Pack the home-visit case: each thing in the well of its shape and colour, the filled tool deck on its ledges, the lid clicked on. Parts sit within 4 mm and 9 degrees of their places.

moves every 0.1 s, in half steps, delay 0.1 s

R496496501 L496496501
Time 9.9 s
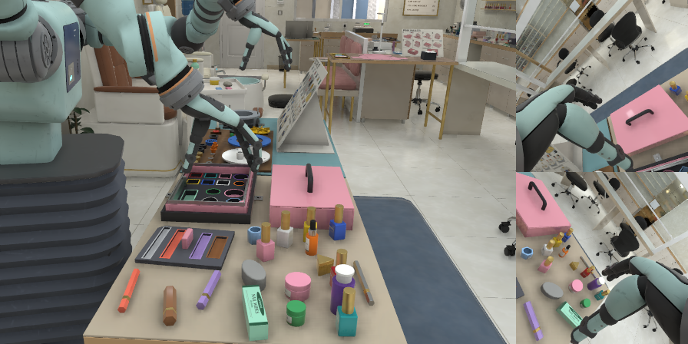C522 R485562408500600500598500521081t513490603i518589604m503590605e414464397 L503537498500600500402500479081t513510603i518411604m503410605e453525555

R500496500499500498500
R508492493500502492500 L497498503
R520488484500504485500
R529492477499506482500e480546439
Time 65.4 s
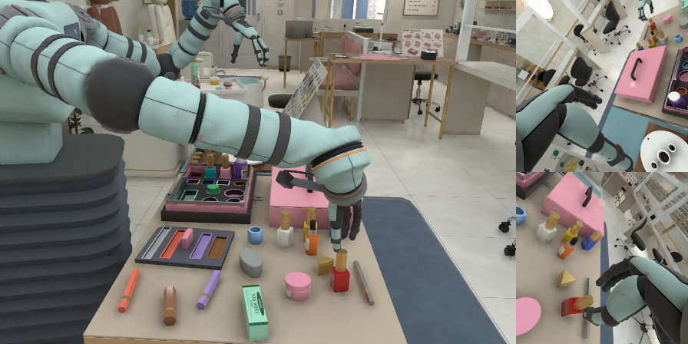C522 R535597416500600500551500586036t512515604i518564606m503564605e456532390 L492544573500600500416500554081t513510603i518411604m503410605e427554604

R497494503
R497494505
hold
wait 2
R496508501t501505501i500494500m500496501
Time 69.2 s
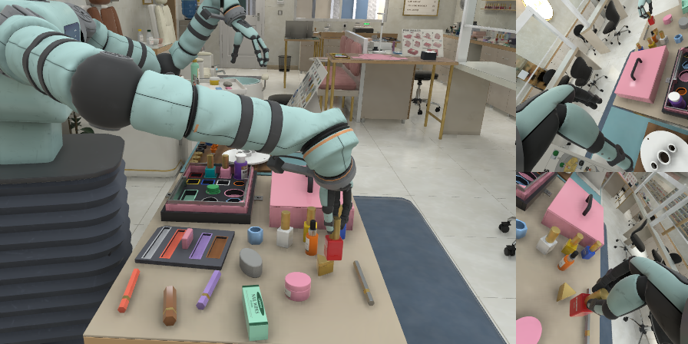C522 R531591423501600499552500586011t513527604i518550606m503551606e452529385 L492544573500600500416500554081t513510603i518411604m503410605e427554604

R443458590499504502500e494460493
R442468592e500464500
R441474595499502502500
R441482595499504502500
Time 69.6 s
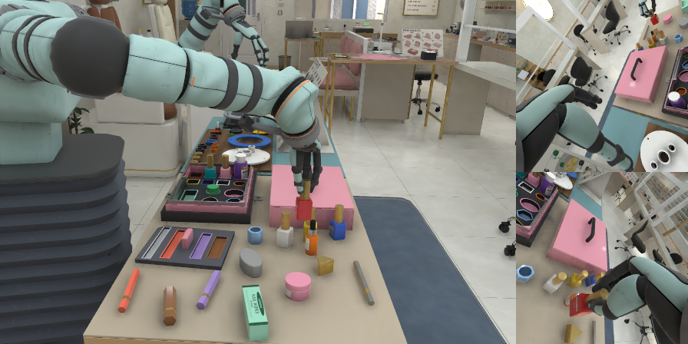C522 R519583442499600498554502584011t513527604i518550606m503551606e450520383 L492544573500600500416500554081t513510603i518411604m503410605e427554604

R441488595
R439492595499502502500
R438494594499504502500
R440496593499504502500
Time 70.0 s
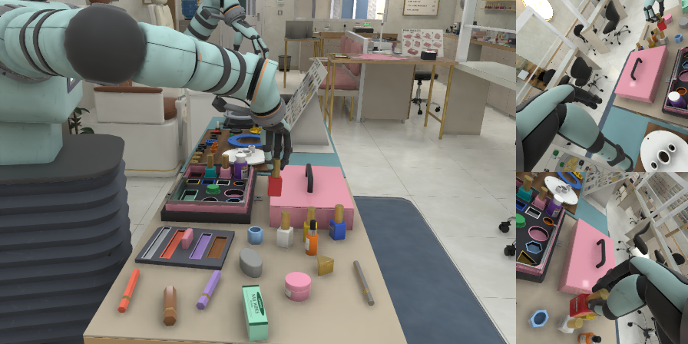C522 R506580463498600496556504583011t512527604i518550606m503551606e454517387 L492544573500600500416500554081t513510603i518411604m503410605e427554604

R441496595499504502500
R441496595
R439496595501502502500
R438496594501504502500
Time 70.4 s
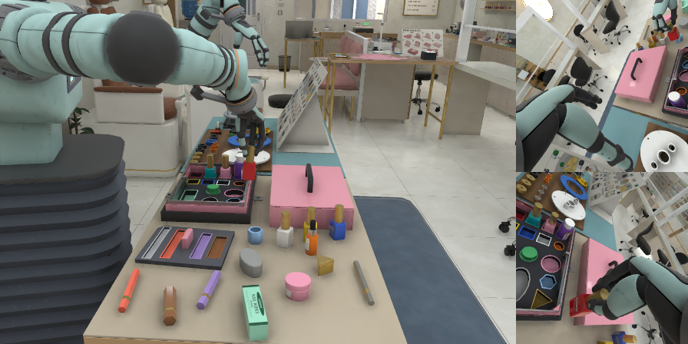C522 R493580484496600495558506581011t512527604i518550606m503551606e463520397 L492544573500600500416500554081t513510603i518411604m503410605e427554604

R440496593499504502500
R440496593499504502500
R440498593499504502500
R440496593
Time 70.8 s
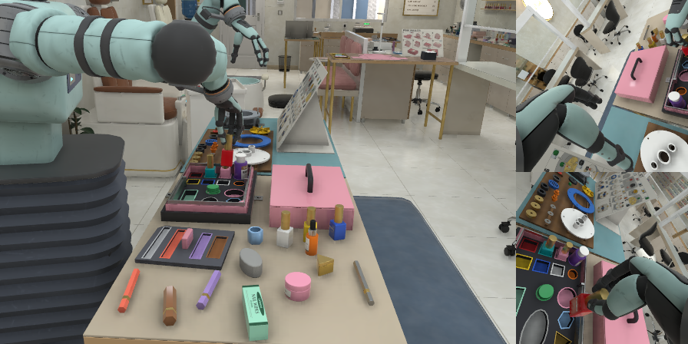C522 R480580505494600494560508580011t512527604i518550606m503551606e473523415 L492544573500600500416500554081t513510603i518411604m503410605e427554604

R440496593500504500500
R439496591501504502500
R443498588499502502500
R449504576500502500500
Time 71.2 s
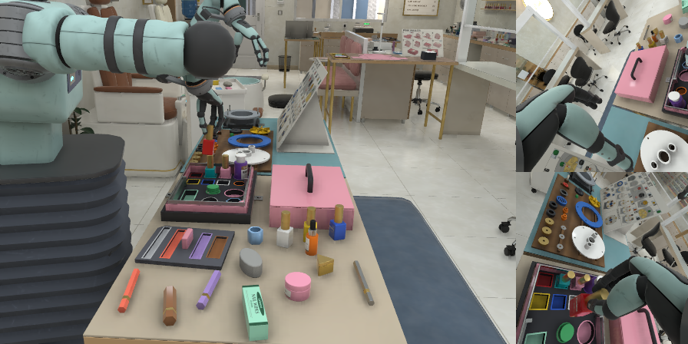C522 R467580525493599493562510578011t512527604i518550606m503551606e478523439 L492544574500600500416500554081t513510603i518411604m503410605e427554604

R459510560500502500500
R475516537
R486520515
R494512502
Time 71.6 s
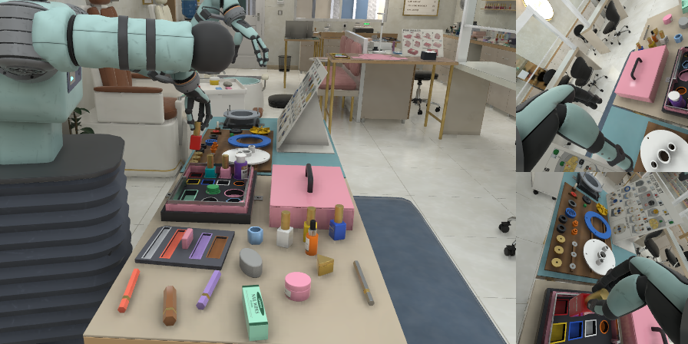C522 R459583539492599491563512577011t512527604i518550606m503551606e476525456 L492544574500600500416500554081t513510603i518411604m503410605e427554604

R498502499
hold
R498496499500502500500
hold
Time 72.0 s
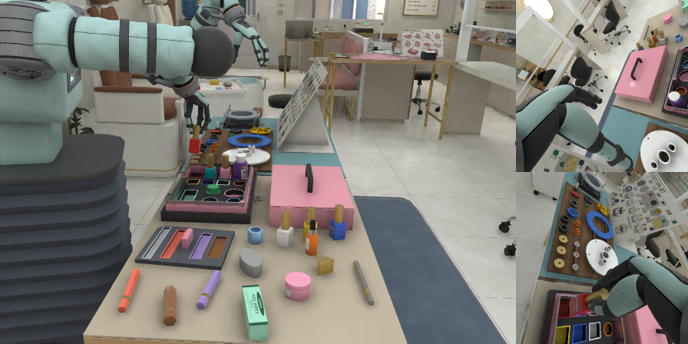C522 R458585540492599492563511577011t512527604i518550606m503551606e476526457 L492544574500600500416500554081t513510603i518411604m503410605e427554604

hold
hold
hold
R498498494
R500498492
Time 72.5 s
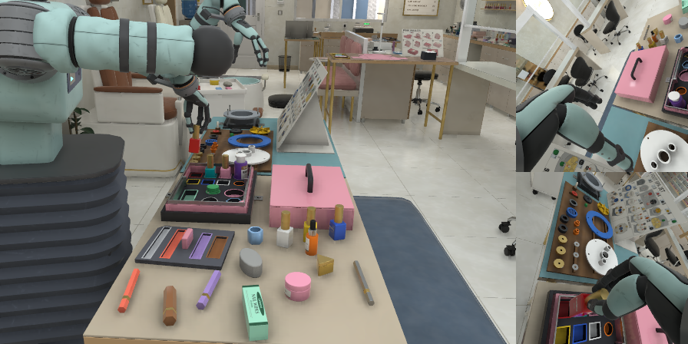C522 R458585540492599492564511576011t512527604i518550606m503551606e476526458 L492544574500600500416500554081t513510603i518411604m503410605e427554604

hold
hold
R498498499504498499500
R495498497507498496500
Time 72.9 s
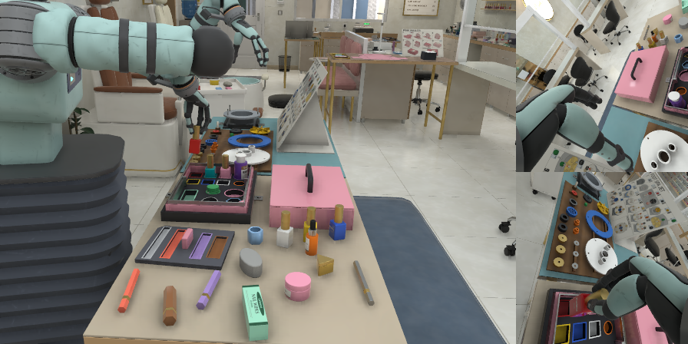C522 R458585539492599492564511576011t512527604i518550606m503551606e476526457 L492544574500600500416500554081t513510603i518411604m503410605e427554604

R497498497509500495500
R497498497507500496500
R497498497505498496500
hold
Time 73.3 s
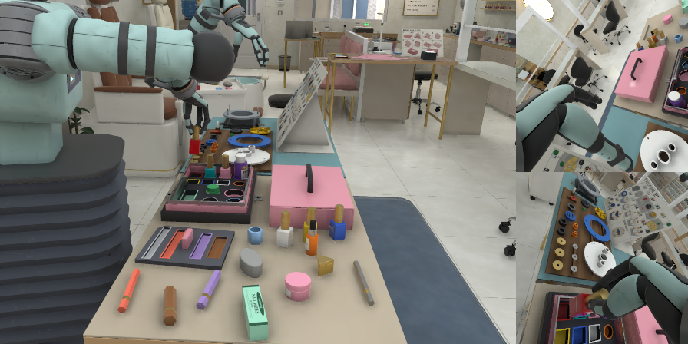C522 R458585540495600497563505577011t512527604i518550606m503551606e476528455 L492544574500600500416500554081t513510603i518411604m503410605e427554604

R499498498500500500500
hold
hold
R499508496
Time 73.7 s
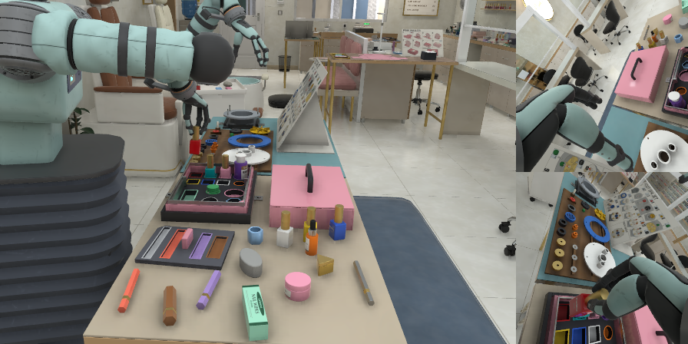C522 R458586540495600498563504578011t512527604i518550606m503551606e476529455 L492544574500600500416500554081t513510603i518411604m503410605e427554604

R499522496
R498532499501502498500
R498538499
R498540499
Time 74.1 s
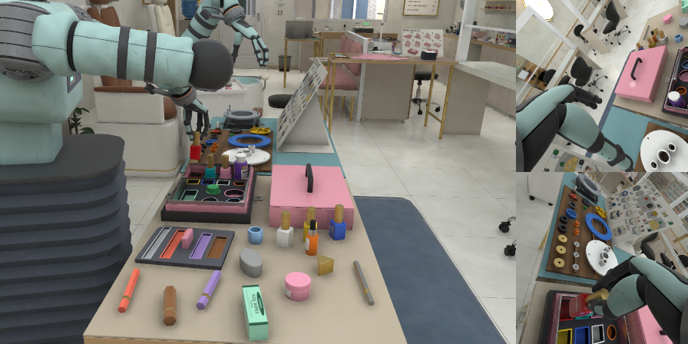C522 R458590540496600498563504577011t512527604i518550606m503551606e476532455 L492544574500600500416500554081t513510603i518411604m503410605e427554604

R498536499
R499528496500502500500
R499520496
R498510499
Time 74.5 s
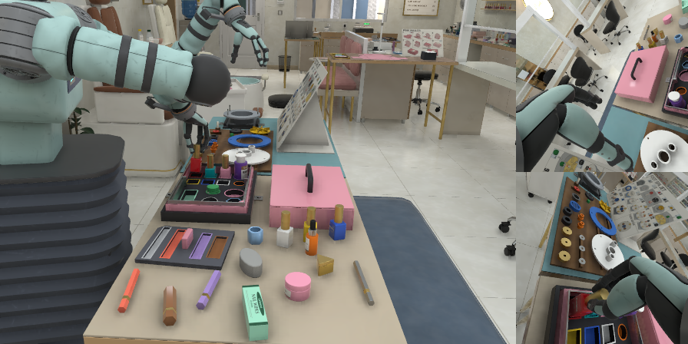C522 R458599539496600498564504577011t512527604i518550606m503551606e474539455 L492544574500600500416500554081t513510603i518411604m503410605e427554604

R498504499
R500502500
R502500501502500499500
R499500498503500497500
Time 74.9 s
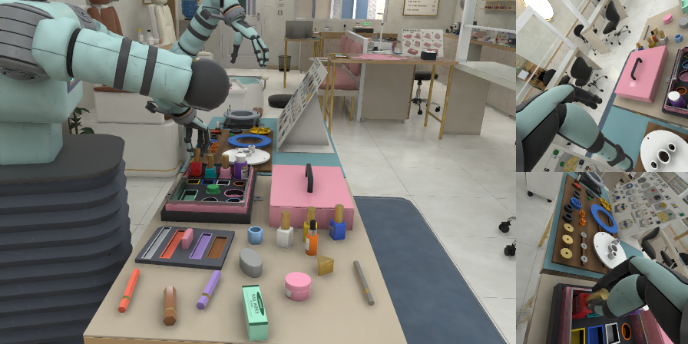C522 R458601540496600498564504577011t512527604i518550606m503551606e474540455 L492544574500600500416500554081t513510603i518411604m503410605e427554604

R494502493506500492500
R491504490510500491500
R491504490510500491500
hold
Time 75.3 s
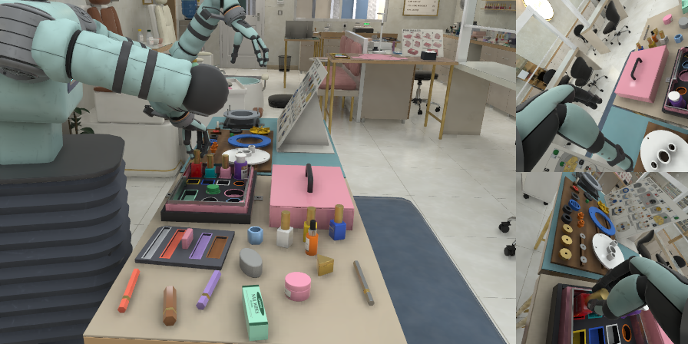C522 R458602539501600503564497577011t512527604i518550606m503551606e473543453 L492544574500600500416500554081t513510603i518411604m503410605e427554604

R497498497501500498500
hold
hold
hold
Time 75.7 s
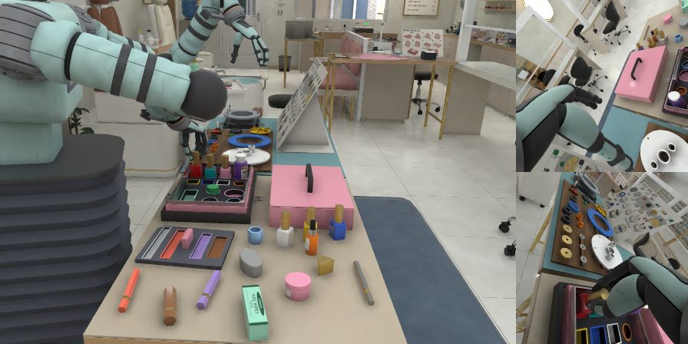C522 R457603539503600505564494577011t512527604i518550606m503551606e473545453 L492544574500600500416500554081t513510603i518411604m503410605e427554604

hold
R498504499t501504499i500498499m500498499e499496502
R498510499t500501500i500499500m500499500
Rt500499500i500501500m500501500
Rt500498500i500502500m500502500
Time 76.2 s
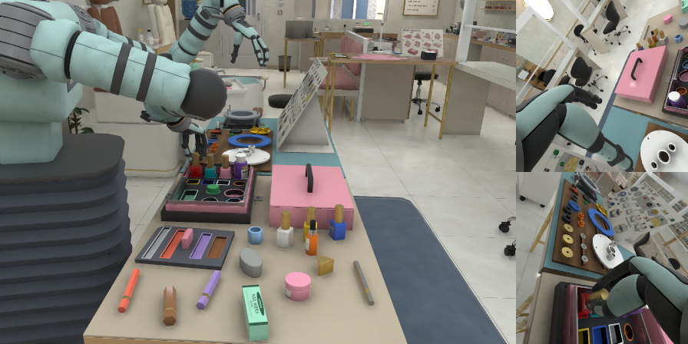C522 R457604539503600505564494577012t513526604i518550606m503551606e473545453 L492544574500600500416500554081t513510603i518411604m503410605e427554604

Rt500498500i500502500m500503500
R499494498t500498500i500503500m500503500
R499482498t500495500i500508500m500505500
R499468496t500495500i500506499
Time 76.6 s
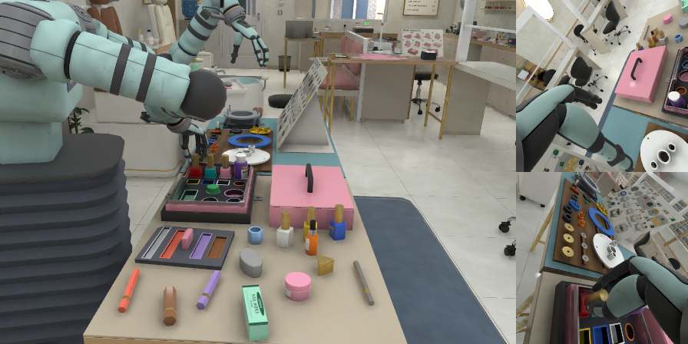C522 R457604539503600505564494577017t513524604i518552606m503554606e473545453 L492544574500600500416500554081t513510603i518411604m503410605e427554604

R498452488500498500500t500497500
R500442473498496501500t501500500m501501499
R502448445497492503500t500501500
R502460424495488504500
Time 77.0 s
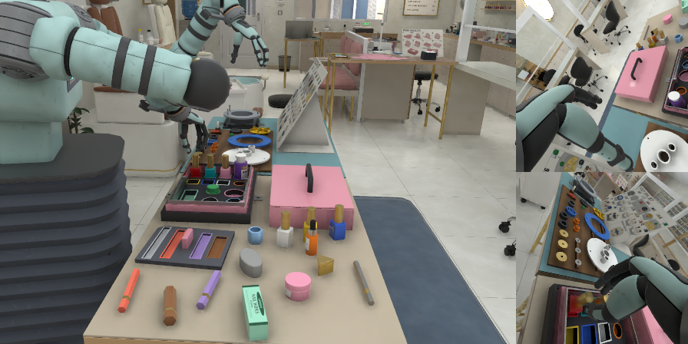C522 R458595536503600504563495578026t513520604i518558605m503558606e475539450 L492544574500600500416500554081t513510603i518411604m503410605e427554604

R503476420495486504500e506460423
R502490430495488504500
R502502449494492502500
R501508468496494501500
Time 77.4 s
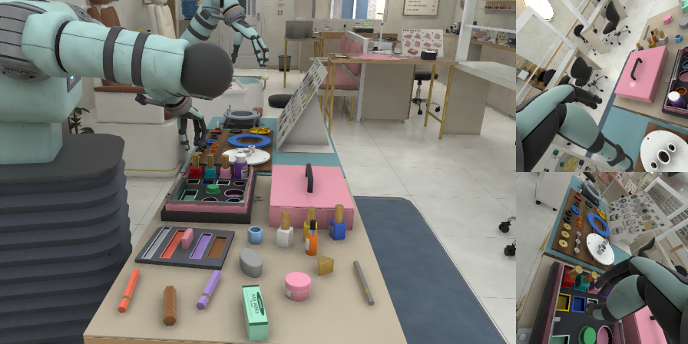C522 R458590520501600502555498583025t513521604i518558605m504558605e476531434 L492544573500600500416500554081t513510603i518411604m503410605e427554604

R500504485
R498500494
hold
R498498499
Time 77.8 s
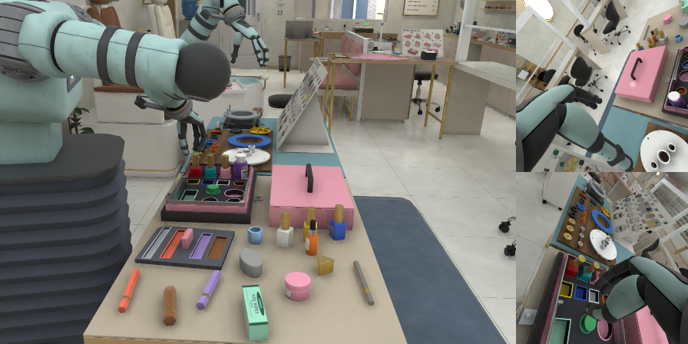C522 R459591516500600500553500585025t513521604i518558605m504558605e476531429 L492544574500600500416500554081t513510603i518411604m503410605e427554604

hold
hold
R498498501
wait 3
B499497500
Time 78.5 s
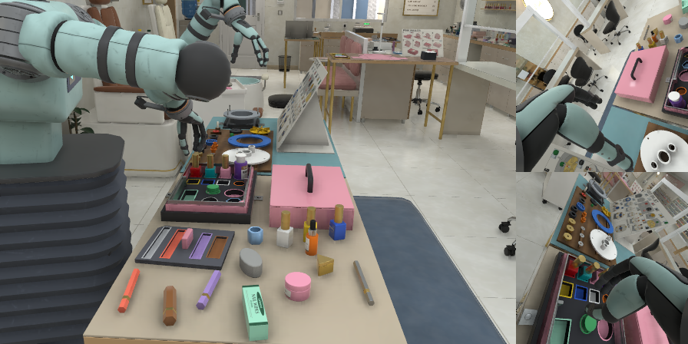C522 R459591516500600500553500585025t513521604i518558605m504558605e476531430 L492544574500600500416500554081t513510603i518411604m503410605e427554604

B496487500
B492474500
B487462500
B484453500
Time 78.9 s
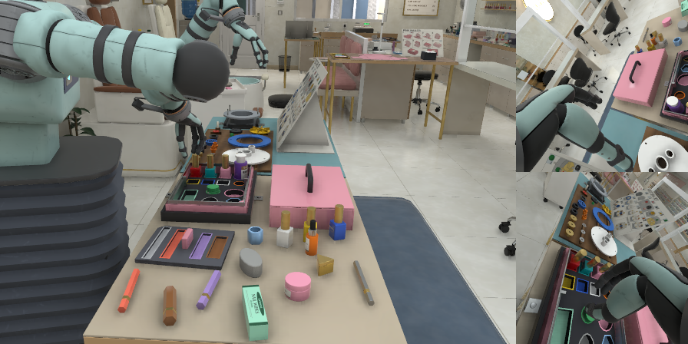C522 R458591510500600499553501585025t513521604i518558605m504558605e475531423 L491545567500600499416500554081t513510603i518411604m503410605e427554598

B483446500
B482444500
B482446500
B484451500
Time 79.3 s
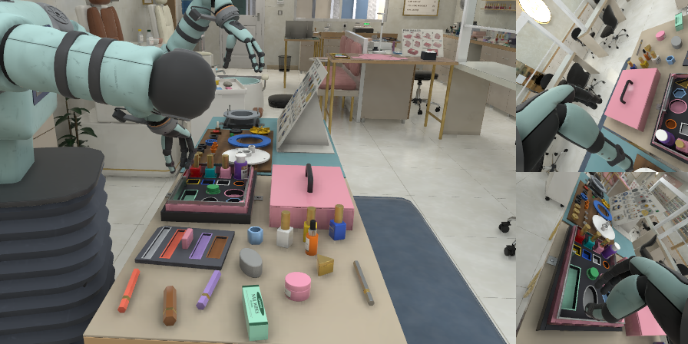C522 R455591483500600500553500585025t513521604i518558605m504558605e473531400 L488544540500600500416500554081t513510603i518411604m503410605e424554574

B487459500
B490471499
B495484499
hold
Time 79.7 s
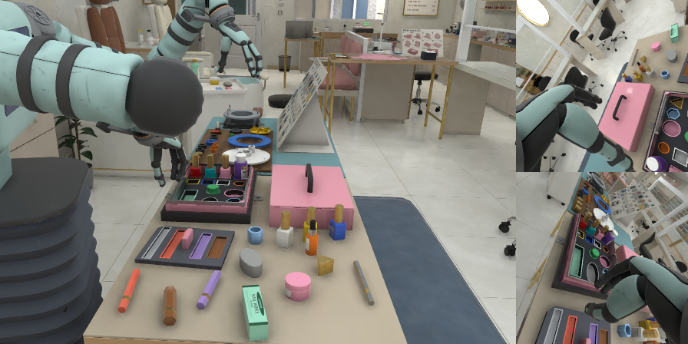C522 R453591465500600501553499585025t513521604i518558605m504558605e471531381 L487544522500600501416500554081t513510603i518411604m503410605e422554555

hold
R498498507
hold
hold
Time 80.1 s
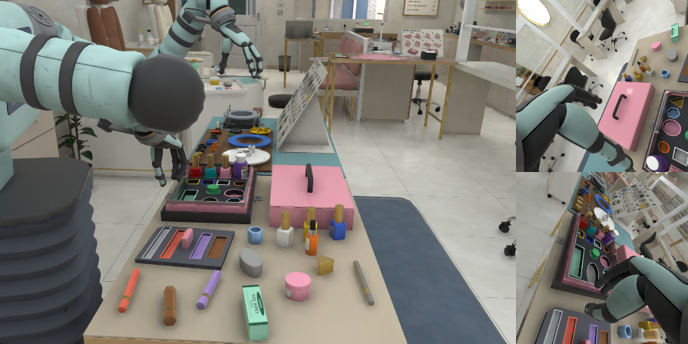C522 R454591467500600500553500585025t513521604i518558605m504558605e471531380 L487545525500600499416500554081t513510603i518411604m503410605e422554554

hold
hold
hold
hold
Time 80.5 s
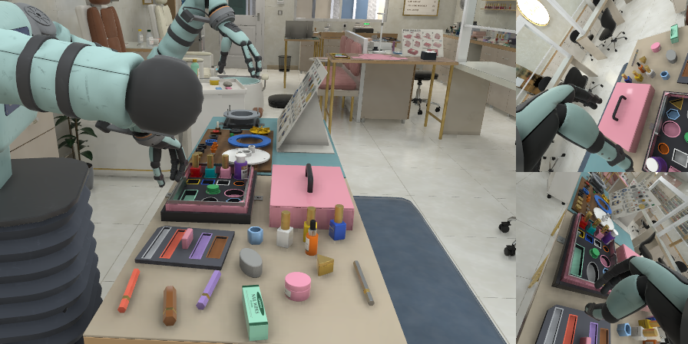C522 R453591466500600500553500585025t513521604i518558605m504558605e471531380 L487544523500600500416500554081t513510603i518411604m503410605e422554554

Rt500498500i500502500
Rt500487502i500516500m499509501
Rt498468498i500531496m499525499
Rt499459491i500544487m500540493
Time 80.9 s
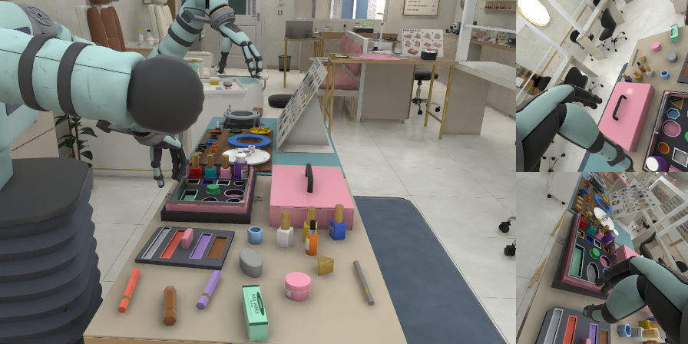C522 R453591467500600500553500585039t512514606i518567606m503563606e471531380 L487544524500600500416500554081t513510603i518411604m503410605e422554554

Rt500463486m500541486
Rt501476486i500522488
Rt501488490m500514491
Rm500506496
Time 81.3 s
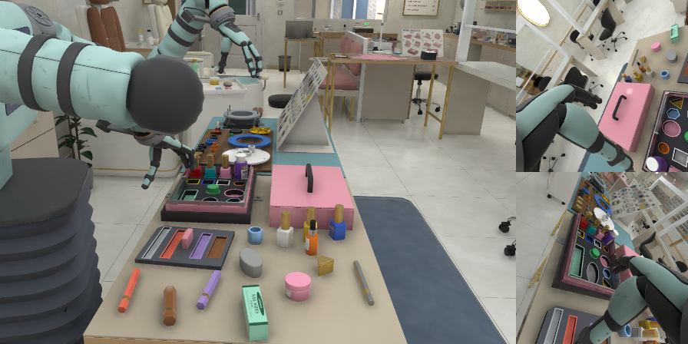C522 R453591466500600500553500585081t512472592i518608592m503607593e471531380 L487544524500600500416500554081t513510603i518411604m503410605e422554554

hold
R499492490500498500500t500505505i500493505m500494505
R501480477500494500500t500511508i500487509m500488509
R506476457500488500500t500511508i500487509m500488509
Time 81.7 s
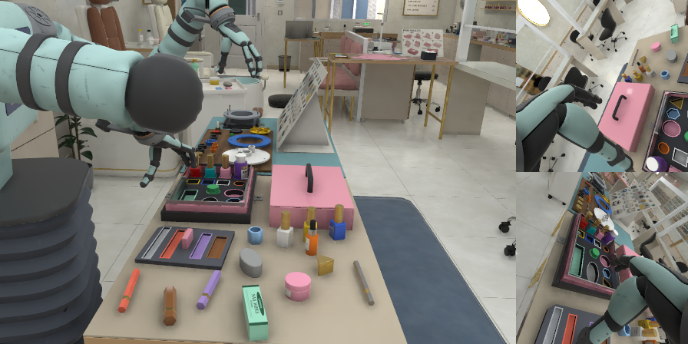C522 R454590465500600500552500585081t513472592i518607593m503607594e470530379 L487544524500600500416500554081t513510603i518411604m503410605e422554554

R510484436500482500500t500508505i500489507m500489507
R513492419500476500500t500504503i500496503m500495503
R514498406500472500500t500503502i500497502m500496502
R514506402500472500500t500504502
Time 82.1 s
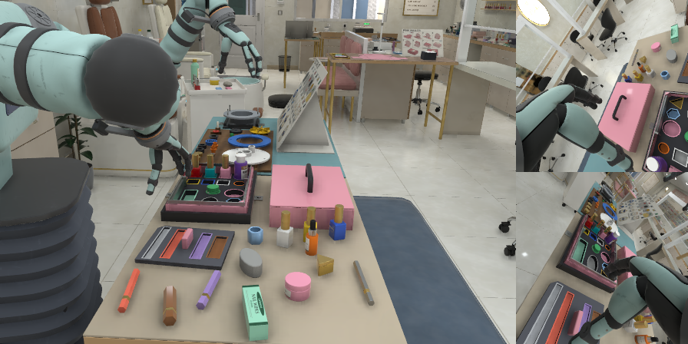C522 R456588450500600500538500592081t513482599i518595601m503595602e466524362 L487544523500600500416500554081t513510603i518411604m503410605e422554554

R516510401498472501500t500502501i500495502m500497501
R516516401498472501500t500495498i500499501m500499501
R515520404499472502500t500501500
R516526406499472502500t500511503i499494502m500497501
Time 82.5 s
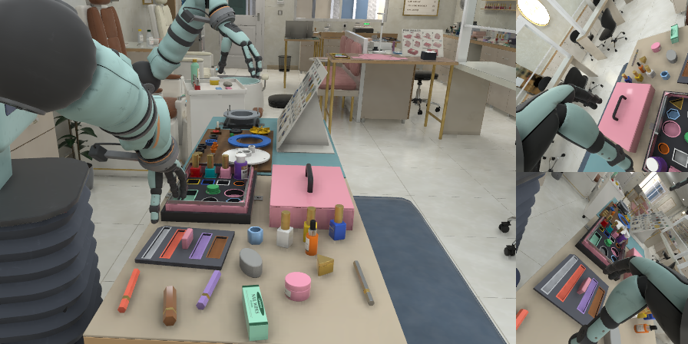C522 R460591428501600500518500598081t513482600i518592602m503593603e453515342 L487544523500600500416500554081t513510603i518411604m503410605e422554554

R516532407498474501500t500504502i500500499m500501500
R516542414498476501500i500502499m500501500
R514550423500476500500
R510552436500480500500t500498499
